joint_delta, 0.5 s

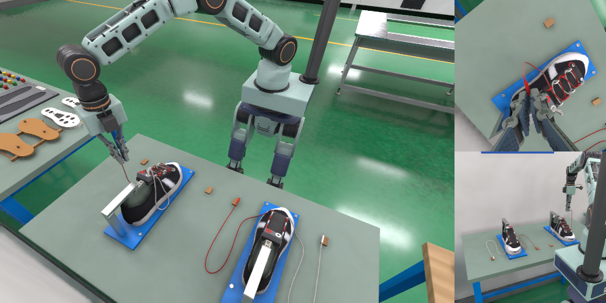R joints 30 52 9 59 -7 70 88, 611 -275 211, -1 0 -100, -94 34 1, 4. Torso joints 432. Base. Camera 892 206 698, -64 -30 -71, -44 90 2

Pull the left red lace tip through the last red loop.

R426545476449519499648496 B500500500
